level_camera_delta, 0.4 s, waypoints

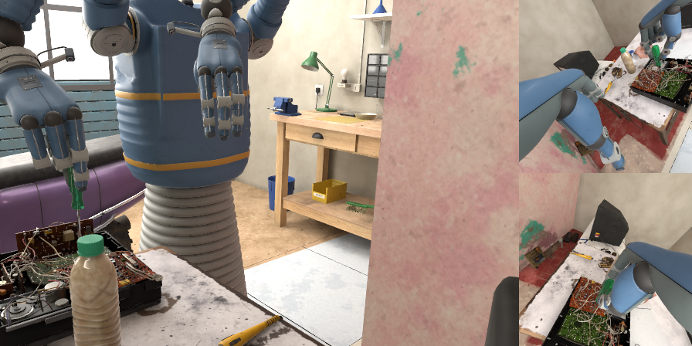R -352 222 805, 17 98 6, 61 -5 -79, 6, tips 26 53 197, 30 99 199, 11 71 102, -18 61 94. L -114 146 1047, 0 100 0, -19 0 98, 154, tips 26 17 196, 37 -167 198, 7 -168 200, -22 -169 194. Camera 464, 1 25 97, 100 -2 0

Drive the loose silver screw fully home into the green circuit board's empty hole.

R498501503501389500494t502510498i501490497m500500500r500500500 L500500500500500500500
